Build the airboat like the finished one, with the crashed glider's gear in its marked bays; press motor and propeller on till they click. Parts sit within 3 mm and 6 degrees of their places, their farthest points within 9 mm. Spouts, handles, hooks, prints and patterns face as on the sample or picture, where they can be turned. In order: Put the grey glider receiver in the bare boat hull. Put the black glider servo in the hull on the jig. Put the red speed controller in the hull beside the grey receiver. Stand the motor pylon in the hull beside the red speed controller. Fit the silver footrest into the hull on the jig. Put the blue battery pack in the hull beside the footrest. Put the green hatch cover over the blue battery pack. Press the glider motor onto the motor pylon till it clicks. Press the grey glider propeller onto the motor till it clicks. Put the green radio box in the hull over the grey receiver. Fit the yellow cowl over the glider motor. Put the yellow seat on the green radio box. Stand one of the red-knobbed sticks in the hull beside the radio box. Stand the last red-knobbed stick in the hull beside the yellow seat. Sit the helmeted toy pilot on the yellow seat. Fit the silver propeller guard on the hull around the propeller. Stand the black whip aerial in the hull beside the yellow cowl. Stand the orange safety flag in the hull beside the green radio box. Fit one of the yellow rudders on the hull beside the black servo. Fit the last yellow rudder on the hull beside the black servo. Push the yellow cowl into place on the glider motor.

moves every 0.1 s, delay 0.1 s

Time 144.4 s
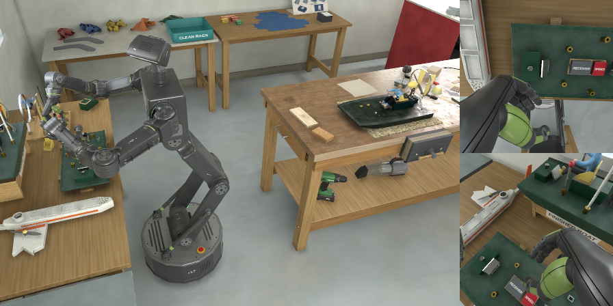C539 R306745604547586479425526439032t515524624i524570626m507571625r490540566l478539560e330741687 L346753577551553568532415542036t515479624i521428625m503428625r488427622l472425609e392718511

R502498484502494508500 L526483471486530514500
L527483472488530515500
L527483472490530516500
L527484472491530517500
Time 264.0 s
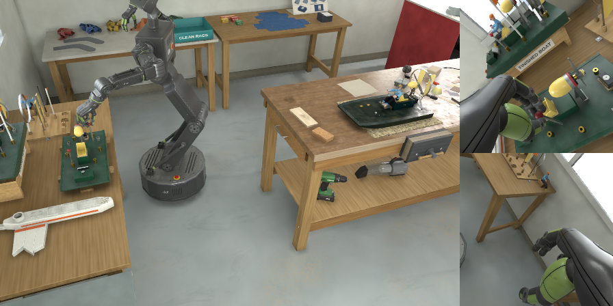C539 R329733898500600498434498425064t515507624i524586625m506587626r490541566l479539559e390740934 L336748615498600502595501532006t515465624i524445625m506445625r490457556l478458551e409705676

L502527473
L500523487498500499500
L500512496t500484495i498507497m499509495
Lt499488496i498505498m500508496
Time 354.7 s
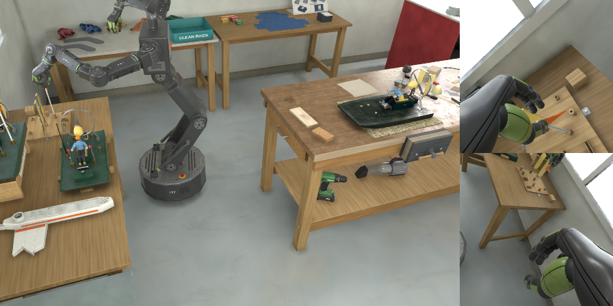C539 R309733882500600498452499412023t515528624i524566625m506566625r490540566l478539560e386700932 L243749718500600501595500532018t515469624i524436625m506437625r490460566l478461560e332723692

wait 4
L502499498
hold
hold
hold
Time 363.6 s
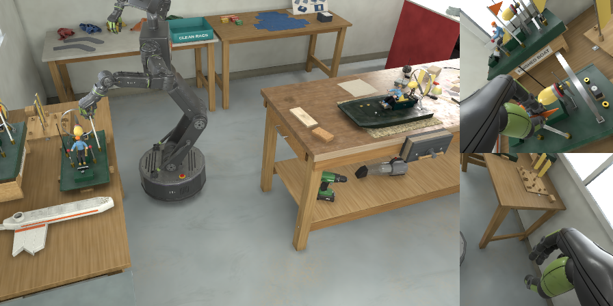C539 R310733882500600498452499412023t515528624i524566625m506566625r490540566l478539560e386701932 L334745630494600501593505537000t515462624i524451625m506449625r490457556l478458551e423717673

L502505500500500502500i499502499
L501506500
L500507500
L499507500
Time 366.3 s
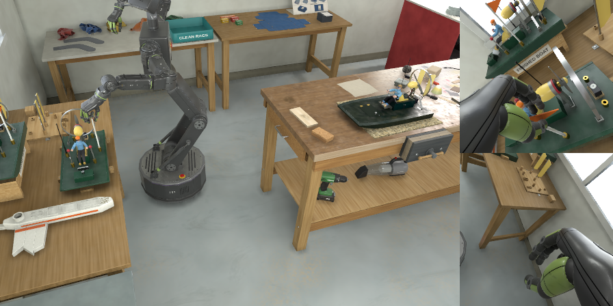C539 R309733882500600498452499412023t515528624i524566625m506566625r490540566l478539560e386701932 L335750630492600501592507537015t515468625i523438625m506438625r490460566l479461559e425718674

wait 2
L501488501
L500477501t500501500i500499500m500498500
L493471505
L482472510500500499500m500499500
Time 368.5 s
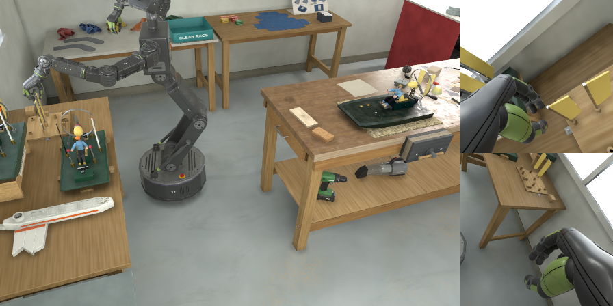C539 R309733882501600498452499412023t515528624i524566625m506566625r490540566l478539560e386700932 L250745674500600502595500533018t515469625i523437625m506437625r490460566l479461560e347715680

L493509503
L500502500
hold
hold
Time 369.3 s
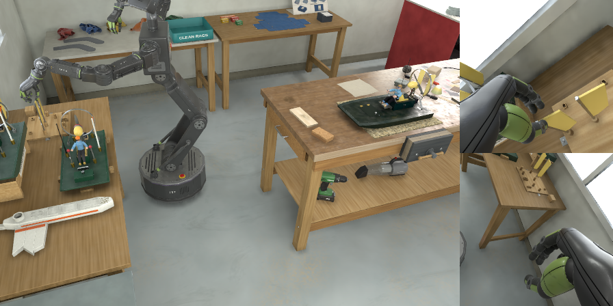C539 R309733882501600498452499412023t515528624i524566625m506566625r490540566l478539560e386700932 L244749676500600502595500532018t515469625i523437625m506437625r490460566l479461560e342716683

hold
L502499499
hold
hold
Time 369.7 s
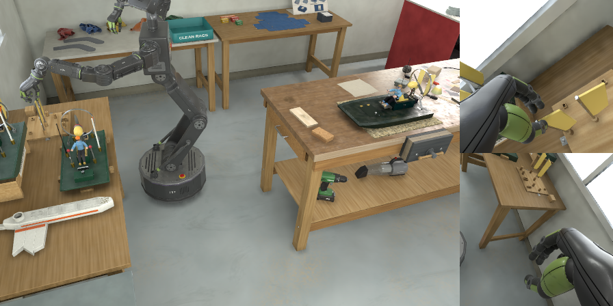C539 R309733882500600498452499412023t515528624i524566625m506566625r490540566l478539560e387700932 L244749676500600502595500532018t515469625i523437625m506437625r490460566l479461560e342717683

L501505501
L501511502499500500500
L501514502
L502514501499500500500t500494500i500505500m500505500
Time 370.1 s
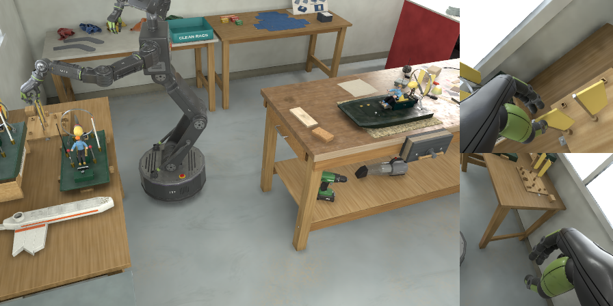C539 R309733882500600498452499412023t515528624i524566625m506566625r490540566l478539560e387700932 L244753677500600501595500532018t515469625i523437625m506437625r490460566l479461560e343718682

L502512501
L501508501t500494500i500505500m500506500
L501504500t500495500i500505500m500506500
Lt500495500i500505500m500506500
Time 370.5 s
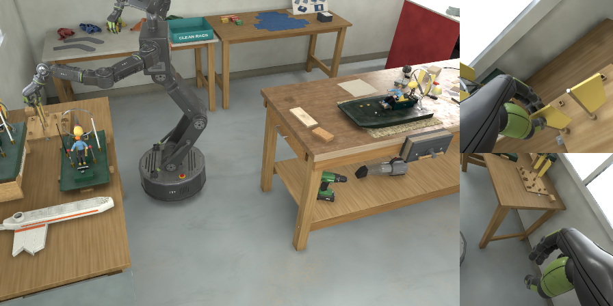C539 R309733882500600498452499412023t515528624i524566625m506566625r490540566l478539560e387700932 L244757677500600500595500532004t515463625i524443626m506444626r490460566l479461560e343720682

L501499500t500495500i500506500m500506500
Lt500497499i500501499m500501499
Lt501492497i499502499m500502498r500500499l500500499
Lt501487495i499504498m499504497r500500497l501500497
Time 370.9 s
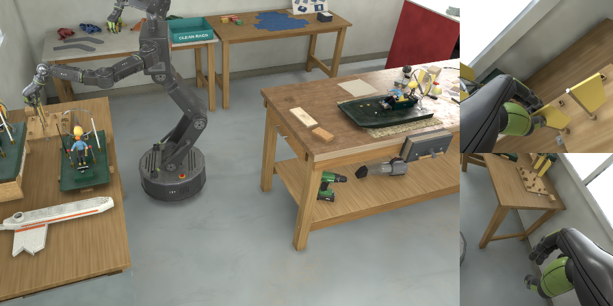C539 R309733882500600498452499412023t515528624i524566625m506566625r490540566l478539560e387700932 L244757677500600500595500532001t515462625i524446626m507446626r490460566l479461560e343720682

Li499506498m499506497
Lt501488496i499507498m499507497r500500497l501499497
L501497500r500500497l501500497
L501491500l500500498
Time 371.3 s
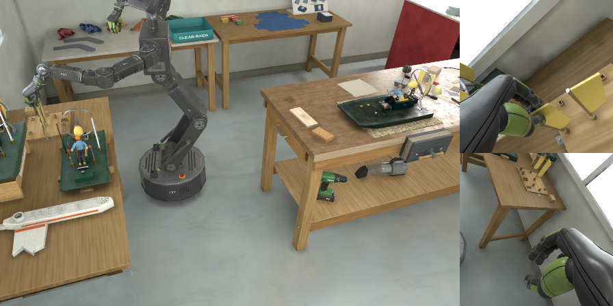C539 R309733882501600498452499412023t515528624i524566625m506566625r490540566l478539560e386700932 L244757677500600500595500532000t515460624i524446626m506446626r490460562l479460556e343720682

L501484500r500500497l500500498
L501480500
L503478499r500499497l500499498e499489502
Re498503501 L510476495e505487497
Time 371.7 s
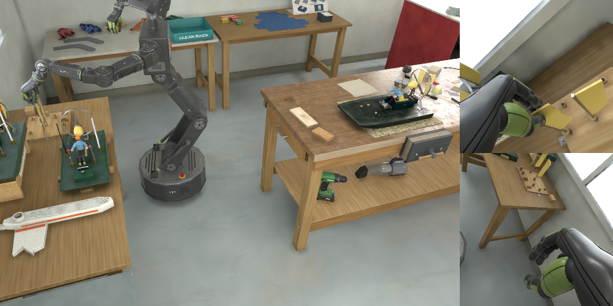C539 R309733882501600498452499412023t515528624i524566625m506566625r490540566l478539560e387700932 L244751677500600500595500532000t515460625i524446626m506446626r491460559l479460554e343718683

L519473490
L534477483i498506497r499499499l500499498
L546480478501500500500
L553487473
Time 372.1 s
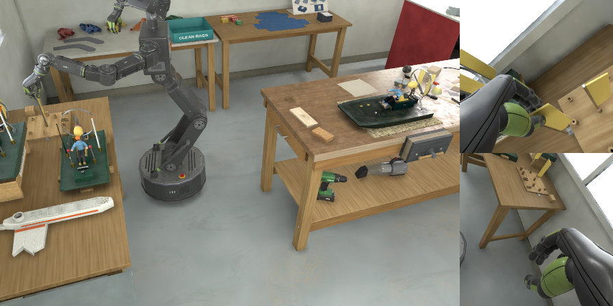C539 R309733882501600498452499412023t515528624i524566625m506566625r490540566l478539560e386700932 L254741672500600500595500532000t515460625i524446625m506446626r490459557l479459552e349714678

L554490473m500506497r500499499
L555493473
L554496474501501500500
L550500476
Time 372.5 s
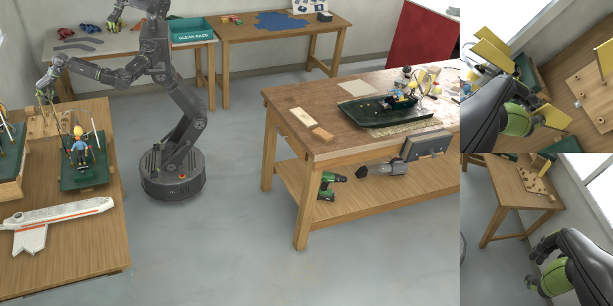C539 R309733882500600498452499412023t515528624i524566625m506566625r490540566l478539560e386700932 L277738660499600501595500532000t515460625i523446625m506446626r490458556l478459551e369715669

L544504479
L532509486
L519512492
L507509497501500499500
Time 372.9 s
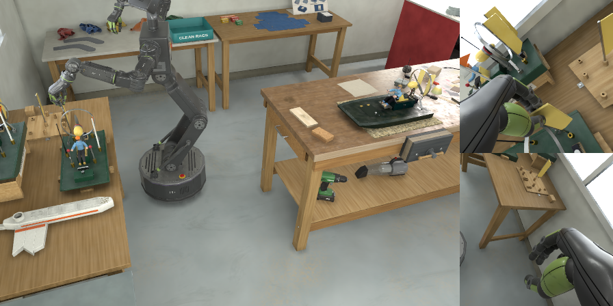C539 R309733882500600498452499412023t515528624i524566625m506566625r490540566l478539560e386701932 L294740652499600501595501532000t515460625i523446625m506446626r490458556l478459551e387716666

hold
hold
L500499501
hold
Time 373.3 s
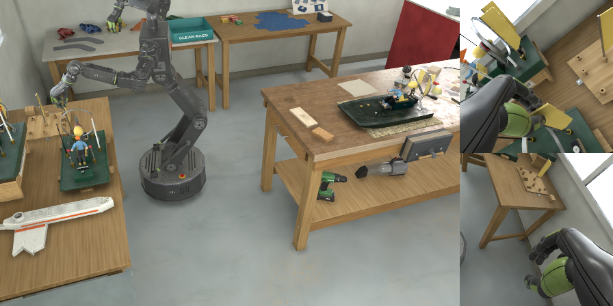C539 R309733882500600498452499412023t515528624i524566625m506566625r490540566l478539560e386701932 L294742652500600502595499532000t515460625i523446625m506446626r490458556l478459551e389716666

L501499501500501500500
L500500500500502500500
L499501500500502500500
L499501501
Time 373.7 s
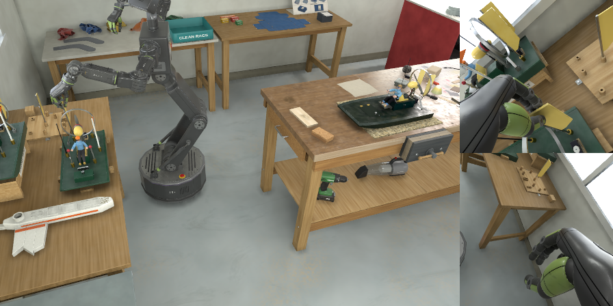C539 R309733882500600498452499412023t515528624i524566625m506566625r490540566l478539560e386701932 L294743651500600502595499530000t515460625i523446625m506446626r490458556l478459551e389716666

L500501501
hold
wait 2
L501499500
L500500500
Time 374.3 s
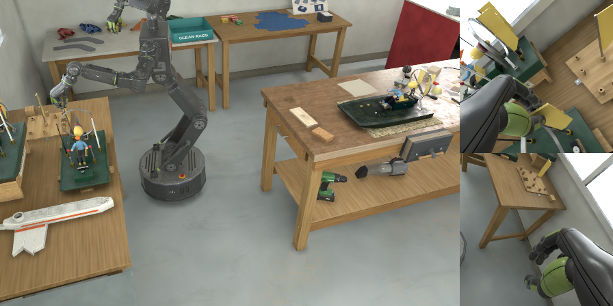C539 R309733882500600498452499412023t515528624i524566625m506566625r490540566l478539560e386701932 L294743652500600502596499529000t515460625i523446625m506446626r490458556l478459551e389716666

L500501500500499501500
L500502500
L501502501
L502503502499500501500
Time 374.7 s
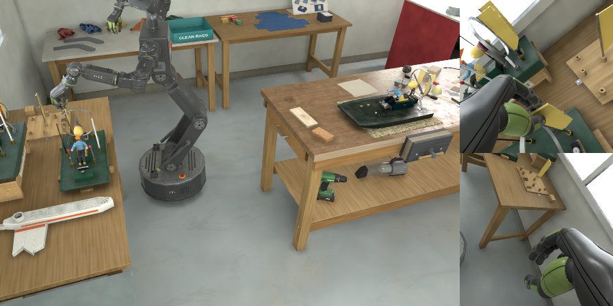C539 R309733882500600498452499412023t515528624i524566625m506566625r490540566l478539560e386701932 L294744651499600502595500530000t515460625i523446625m506446626r490458556l478459551e390716666

L504503502
L505503502499500502500
L504504502
L503504502499500502500
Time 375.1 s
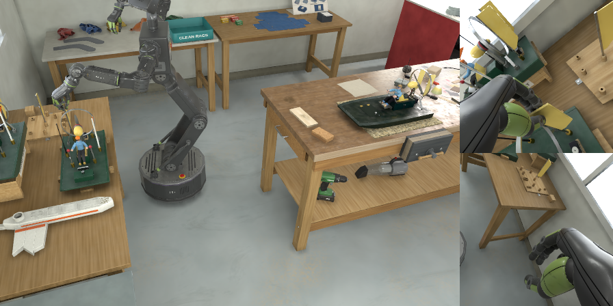C539 R309733882500600498452499412023t515528624i524566625m506566625r490540566l478539560e386701932 L296746652497600501595503530000t515460625i523446625m506446626r490458556l478459551e393716666

L501504501
L501505500500500500500
L500505501
L500504501
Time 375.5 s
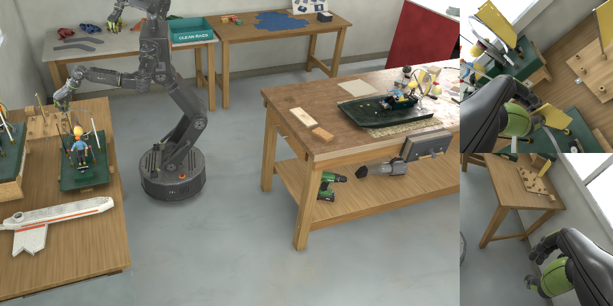C539 R309733882500600498452499412023t515528624i524566625m506566625r490540566l478539560e386701932 L296749652496600500595504530000t515460625i523446625m506446626r490458556l478459551e394716667

L500504501
L500503501
hold
L501501500
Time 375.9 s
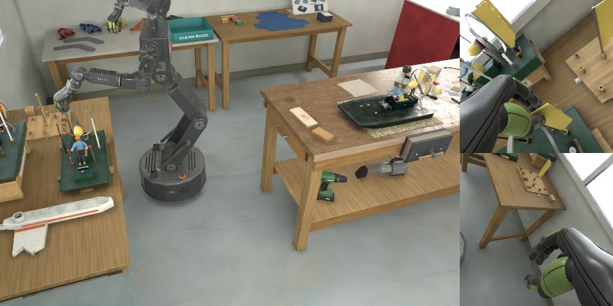C539 R309733882500600498452499412023t515528624i524566625m506566625r490540566l478539560e386701932 L296750652496600500595504530000t515460625i523446625m506446625r490458556l478459551e395716667

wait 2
L499501501
L499501502
L499501503i499505499r500499499l500499500
Lt501491497i500504499m500505498
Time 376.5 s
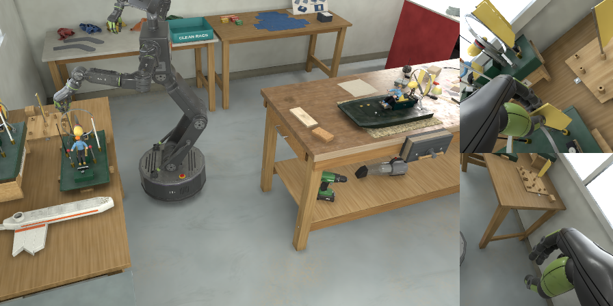C539 R309733882500600498452499412023t515528624i524566625m506566625r490540566l478539560e386701932 L295750653496600500595504530000t515460625i523446625m506446625r490458556l478459551e394716667

Lt500497499i500502499m500502499r499500500l500500501
Lt500501500i500499499m500499500r500501501l500501500
Lt500503500i500497500m500497500
L500500500t500505500i500495500m500495500
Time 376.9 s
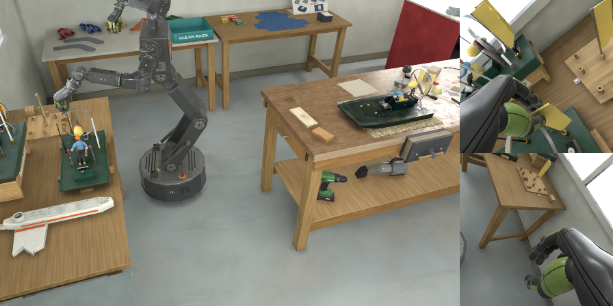C539 R309733882500600498452499412023t515528624i524566625m506566625r490540566l478539560e386701932 L295750653496600500595504530001t515462625i524445625m506446626r490458556l478458551e394716667

Lt500506500i500494500m500494500r500501502l501502502
Lt500504500i500497500r500501506l501502505
Lm500498500
hold
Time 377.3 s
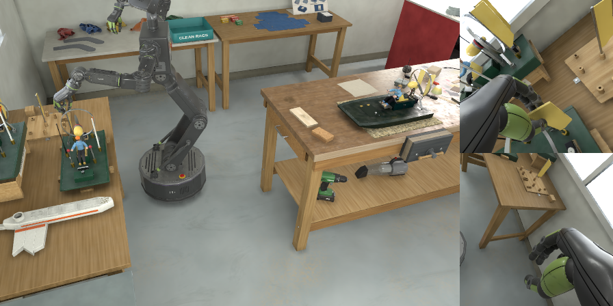C539 R309733882500600498452499412023t515528624i524566625m506566625r490540566l478539560e386701932 L295750653496600500595503530013t515467625i524439625m506439626r490459559l478461553e394716667

Lr500500502l500499503
Lr500500502l500500504
Lr500500502l500500503
Lr500500502
